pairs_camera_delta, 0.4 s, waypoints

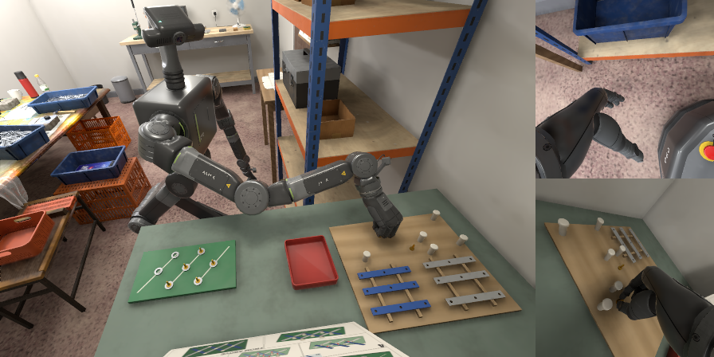R 336 156 715, 6 76 64, 59 49 -64, 0, tips 15 38 125, 16 56 126, 6 43 74, -10 40 66, -22 39 59. L -129 79 1664, -27 94 22, -68 -3 -73, 96, tips 15 12 123, 21 -106 124, 4 -106 125, -13 -107 122, -28 -104 102. Base. Camera 1472, -6 -76 -65

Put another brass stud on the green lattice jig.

R: position x=-3 y=-16 z=-14 grip=+1 thumb thumb_x=+0 thumb_y=+2 thumb_z=+0 index index_x=+0 index_y=-1 index_z=-1 middle middle_x=+0 middle_y=+0 middle_z=+0 ring ring_x=+0 ring_y=+1 ring_z=-1 little little_x=+1 little_y=+0 little_z=+0 | L: position x=+0 y=+0 z=-1 rotation rx=+0.1 ry=+0.1 rz=-0.1 | base forward=+0 left=+0 turn_left=+0.0
